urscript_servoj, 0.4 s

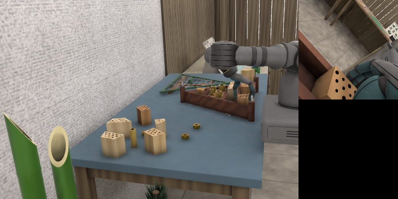R joints -31 82 -83 116 49 86 99, 260 -209 78, 0 1 -100, -100 -2 0, 42, tips 12 11 105, 20 65 105, 5 65 105. Torso joints 584. Base. Camera 158 1156 491, 35 -89 -28, -94 -35 -8
servoj([-0.5401, 1.4390, -1.4474, 2.0207, 0.8631, 1.4991, 1.7335])
rq_move(124)
set_thumb([0.012, 0.011, 0.105])
set_index([0.020, 0.065, 0.105])
set_middle([0.005, 0.065, 0.105])
set_torso([0.584])
set_base([0.000, 0.000, 0.0000])

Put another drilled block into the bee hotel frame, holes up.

servoj([-0.5382, 1.4419, -1.4374, 2.0205, 0.8696, 1.4916, 1.7358])
rq_move(170)
set_thumb([0.012, 0.021, 0.104])
set_index([0.020, 0.060, 0.105])
set_middle([0.005, 0.060, 0.104])
set_base([0.000, 0.000, -0.0001])
